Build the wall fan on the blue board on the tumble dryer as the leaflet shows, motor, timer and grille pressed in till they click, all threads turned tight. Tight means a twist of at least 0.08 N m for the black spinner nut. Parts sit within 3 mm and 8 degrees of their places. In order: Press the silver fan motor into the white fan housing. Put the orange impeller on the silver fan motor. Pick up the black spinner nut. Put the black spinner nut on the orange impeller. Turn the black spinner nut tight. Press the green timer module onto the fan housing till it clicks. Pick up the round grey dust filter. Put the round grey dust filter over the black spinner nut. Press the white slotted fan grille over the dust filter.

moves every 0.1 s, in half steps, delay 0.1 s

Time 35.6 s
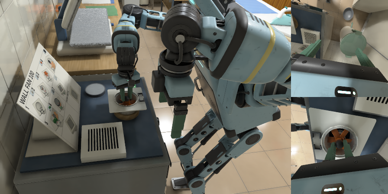C539 R485673461499600500403499476024e487608537 L517599353500600500517500402110e591565346

R500506500500608498500
R500506500500608498500
R500506500500606500500e503486496
R500504500500606500500
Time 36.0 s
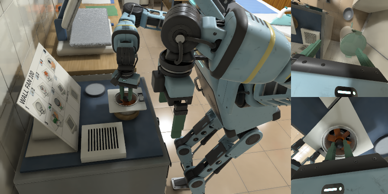C539 R485673461499600499411500545024e488605537 L517599353500600500517500402110e591565346

R500504500500608498500
R500504500500608498500
R500504500500606498500e501490492
R500504500500606498500
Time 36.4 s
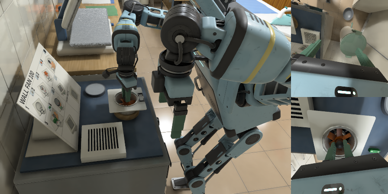C539 R485673461500600499471500596024e488603536 L517599352500600500517500402110e591565346

R500504500500608500500
R500504500502608500500
R500504500500606498500e503484492
R500502500500606498500
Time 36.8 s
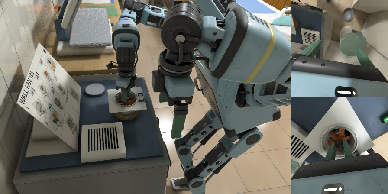C539 R485673461500600499550501587024e489600536 L517599353500600500517500402110e591565346

R500502500502606498500
R500502500502600500512
R500502500502562500500
R500500498500522498500
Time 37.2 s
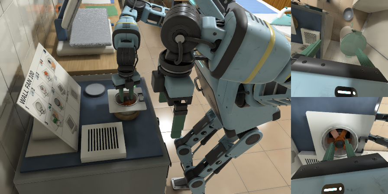C539 R485673461499600500593501536036e489597535 L517599352500600500517500402110e591565346

R500500500
R500500500500492500500
R500500500500454500500
R500500500500412500500
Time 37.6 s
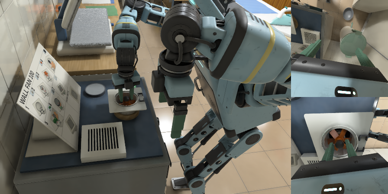C539 R485673461500600500582500557036e489598535 L517599352500600500517500402110e591565346

R500500500500394500500e497510504
R500500500500392500500
R500500500498390500500
R500500500498390500500
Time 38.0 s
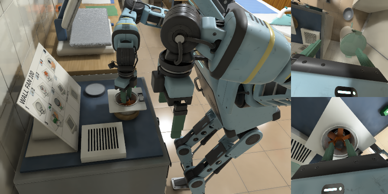C539 R485673461500600500524500597036e488601536 L517599352500600500517500402110e591565346

R500502502500390500500
R500500500500390500500e498510500
R500500500500390500500
R500500498498390502500
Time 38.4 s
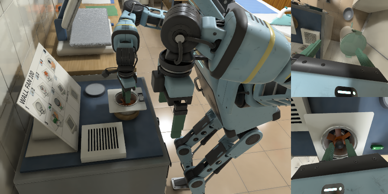C539 R485673461500600500444500583036e488604536 L517599352500600500517500402110e591565346

R500500500498390500500
R500500502500390500500e500506502
R500500500500390500500
R500500498500392500500
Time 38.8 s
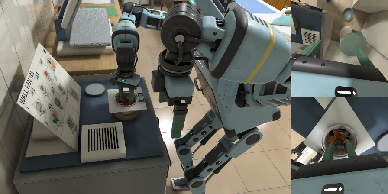C539 R485673461500600500401500514036e487606537 L517599352500600500517500402110e591565346

R500502500500392500500
R500500500498390500500
R500500500498390500500e499504504
R500500500500390500500
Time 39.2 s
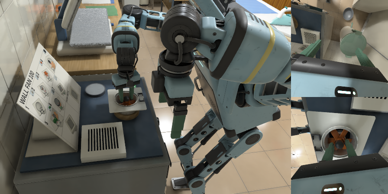C539 R485673461500600500429500429036e487609537 L517599352500600500517500402110e591565346

R500500500500390500500
R500500500500390500500
R500500502500390500500
R500500500500390500500e500502502
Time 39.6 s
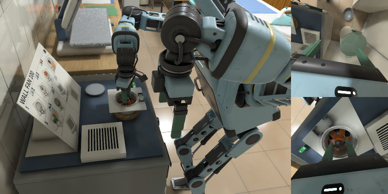C539 R485673461500600500495500400036e487611537 L517599352500600500517500402110e591565346

R500500500498390500500
R500500498498390500500
R500500500500390500500
R500500500500398500464e500502500
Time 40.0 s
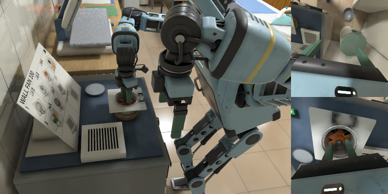C539 R485673461500600500570500429036e487613538 L517599352500600500517500402110e591565346

R500502500500436500500
hold
R500502500500496500500
R500502500500508500500
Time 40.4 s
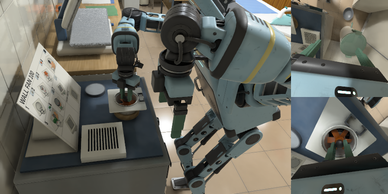C539 R485673461500600500588500452025e487612538 L517599352500600500517500402110e591565346

R500502500500548500500
R500502500500588500500
R500502500502606500500
R500502500502610500500e501490496
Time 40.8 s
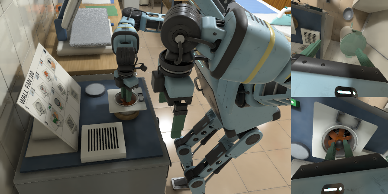C539 R485673461500600500540500408025e487612538 L517599352500600500517500402110e591565346

R500502500500610500500
R500502500500610500500
R500502500502610500500e501490496
R502502500502610500500
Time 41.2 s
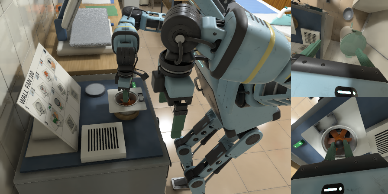C539 R485673461500600500469499405025e487610538 L517599352500600500517500402110e591565346

R502502500500610498500
R500502500500610498500e501492494
R500502498502610498500
R500502498502608500500
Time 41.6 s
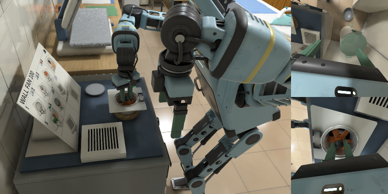C539 R485673461500600500409500459025e487608537 L517599353500600500517500402110e591565346

R500502500500610500500
R500502500500610498500e502486500
R500502500500610498500
R500502500500610500500
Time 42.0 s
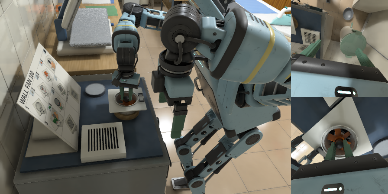C539 R485673461500600500413500550025e488606537 L517599352500600500517500402110e591565346

R500502500500610500500
R500502500500610498500
R500502500500610498500e503484494
R500502500500610500500
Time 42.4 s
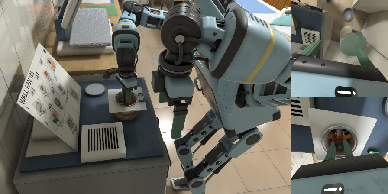C539 R485673461500600500478500598025e488603536 L517599352500600500517500402110e591565346

R500502500500608500500
R500502500500608498500
R500502500502610498500
R500502500502610500500e503484492
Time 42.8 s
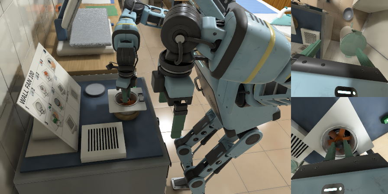C539 R485673461500600500548500588025e488601536 L517599352500600500517500402110e591565346

R500502500500610500500
R500502500500602500511
R500502500502564498500
R500500500500522498500
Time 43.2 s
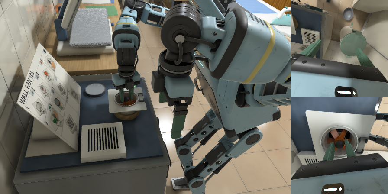C539 R485674461500600500593500536036e489598535 L517599352500600500517500402110e591565346

R498500500500504500500
hold
R500500500
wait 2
R500500500500454500500
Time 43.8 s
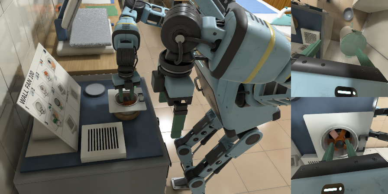C539 R485674461500600500594500535036e489598535 L517599352500600500517500402110e591565346

R500500500500406500500e497510504
R500500500498392500500
R500498500498392500500
R500498500500390500500
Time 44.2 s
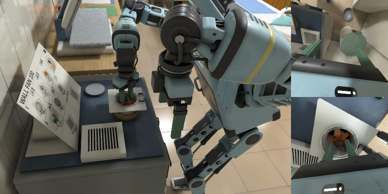C539 R485673461500600499544500590036e488602536 L517599352500600500517500402110e591565346

R500502500500390502500e498510500
R500502500498390500500
R500500500500390500500
R500500500500390500500
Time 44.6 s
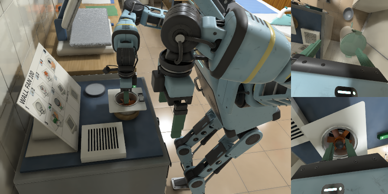C539 R485674461500600500473500596036e488604536 L517599352500600500517500402110e591565346

R500500500500390500500e499504504
R500502500500390500500
R500500500498390500500
R500500500498392500500
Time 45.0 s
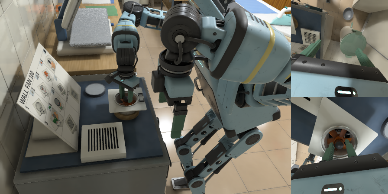C539 R485674461500600500406500534036e487607537 L517599352500600500517500402110e591565346

R500500500500392502500
R500500500500390500500
R500500500500390500500e500504502
R500500500498390500500
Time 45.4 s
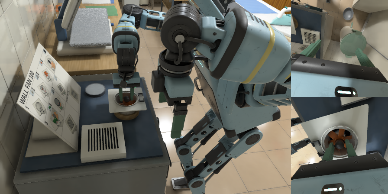C539 R485674461500600500407500463036e487609537 L517599352500600500517500402110e591565346

R500500500500390500500
R500500500500390500500
R500500500500390500500
R500500500500392500500e500502502
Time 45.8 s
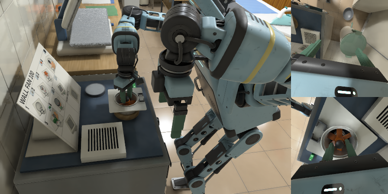C539 R485674461500600500465500406036e487611537 L517599352500600500517500402110e591565346

R500500500500392500500
R500500500500390500500
R500500500500390500500
R500500500498390500500
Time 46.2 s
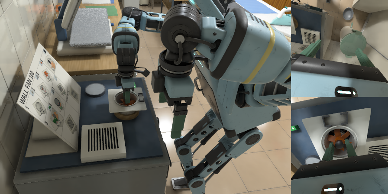C539 R485674461500600500545500411036e487612537 L517599352500600500517500402110e591565346

R500500500498398500464e500502502
R500500500500436500500
R500500500
hold
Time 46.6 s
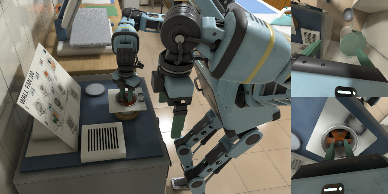C539 R485674461500600500588500452024e487613538 L517599352500600500517500402110e591565346

R500500500500508500500
R500500500500546500500
R500500500502588500500
R500500500502606500500
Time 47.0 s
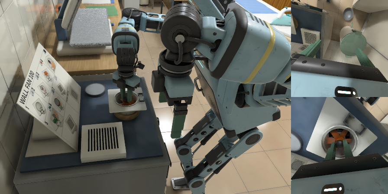C539 R485674461500600500574500432024e487612538 L517599352500600500517500402110e591565346

R500500500500610500500e501490496
R500500500500610500500
R500500500500610500500
R500500500500610500500
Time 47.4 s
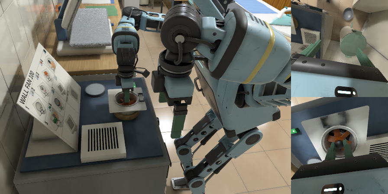C539 R485674461500600500500500400024e487611538 L517599352500600500517500402110e591565346

R500500500502610498500e501490494
R500500500502610498500
R500502500500610500500
R500502500500610500500e502488500
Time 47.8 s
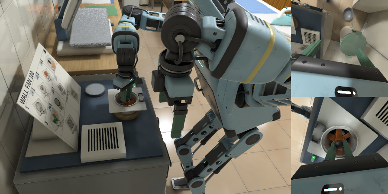C539 R485674461499600499419499441024e487609537 L517599352500600500517500402110e591565346

R500502500500610498500
R500502500502610498500
R500502500502610498500
R500502500500610498500
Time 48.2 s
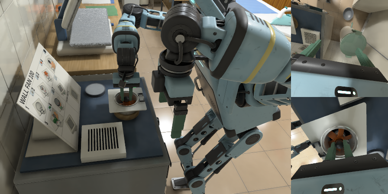C539 R485674461499600500401499510024e487607537 L517599352500600500517500402110e591565346

R500502500500608500500e502486500
R500502500500610500500
R500502500500610498500
R500502500500610498500
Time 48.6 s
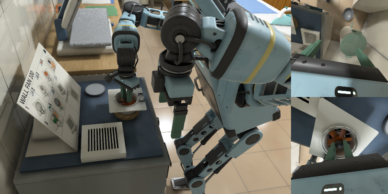C539 R485674461499600500440500580024e488605537 L517599352500600500517500402110e591565346

R500502500500610500500e503484496
R500502500500610500500
R500502500500610498500
R500502500500608500500
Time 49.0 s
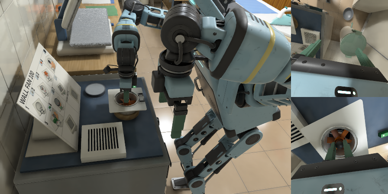C539 R485674461500600500520500598024e488602536 L517599352500600500517500402110e591565346

R500502500500610500500e503486494
R500502500500610498500
R500502500500602500512
R500502500502564500500
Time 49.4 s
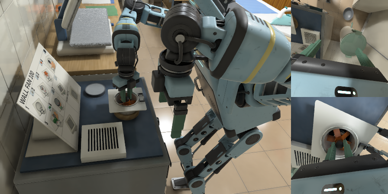C539 R485674461499600499590501544032e489599535 L517599352500600500517500402110e591565346

hold
hold
R500498500498500500500
hold
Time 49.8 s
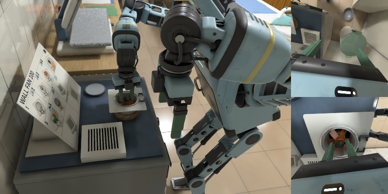C539 R485674461499600500593500536036e489599535 L517599352500600500517500402110e591565346

hold
hold
R500500500500454500500e500500500
R500500500500408500500
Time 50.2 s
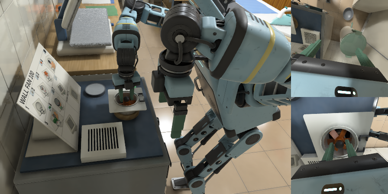C539 R485674461500600499588501548036e489599535 L517599352500600500517500402110e591565346

R500500500500390500500
R498502502500390500500
R498500500500390500500
R500500500500390500500
